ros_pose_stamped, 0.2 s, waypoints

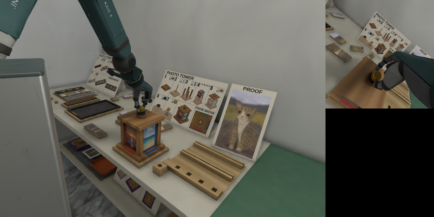R 310 -428 209, 9 4 -99, 34 -94 -1, 16, tips 7 25 124, 24 68 125, 6 43 72. Base. Camera -406 -129 535, 80 -45 -39, -47 -88 5
pose: {position: {x: 0.3101, y: -0.4283, z: 0.2092}, orientation: {x: -0.983, y: -0.174, z: -0.050, w: 0.012}}
gripper: {position: 0.0163}
thumb: {thumb_x: 0.0072, thumb_y: 0.0246, thumb_z: 0.1243}
index: {index_x: 0.0236, index_y: 0.0682, index_z: 0.1252}
middle: {middle_x: 0.0061, middle_y: 0.0435, middle_z: 0.0721}
base: {forward: 0.0000, left: 0.0000, turn_left: 0.000}

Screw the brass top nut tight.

pose: {position: {x: 0.3098, y: -0.4284, z: 0.2092}, orientation: {x: -0.983, y: -0.174, z: -0.050, w: 0.012}}
gripper: {position: 0.0042}
thumb: {thumb_x: -0.0012, thumb_y: 0.0337, thumb_z: 0.1243}
index: {index_x: 0.0316, index_y: 0.0595, index_z: 0.1247}
middle: {middle_x: 0.0061, middle_y: 0.0435, middle_z: 0.0713}
